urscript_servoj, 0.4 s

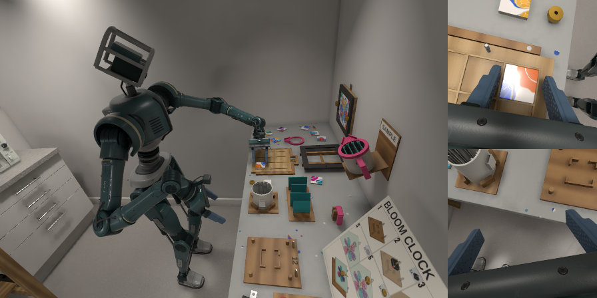R joints -2 45 14 123 -122 85 -8, 432 -342 162, 53 24 -82, 42 -91 0, 110. L joints 62 29 -76 62 -78 62 -69, 559 100 49, 0 -57 -82, -100 0 0, 56. Torso joints 487. Base. Camera 651 -876 751, -24 82 -52, 97 18 -16
servoj([-0.0380, 0.7773, 0.2399, 2.1423, -2.1351, 1.4765, -0.1348]) # right
rq_move(0) # right
servoj([1.0855, 0.4985, -1.3253, 1.0774, -1.3684, 1.0895, -1.2062]) # left
rq_move(125) # left
set_torso([0.487])
set_base([0.000, 0.000, 0.0000])

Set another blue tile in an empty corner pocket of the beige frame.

servoj([1.1845, 0.5604, -1.3080, 1.2144, -1.3628, 1.1684, -1.0763]) # left
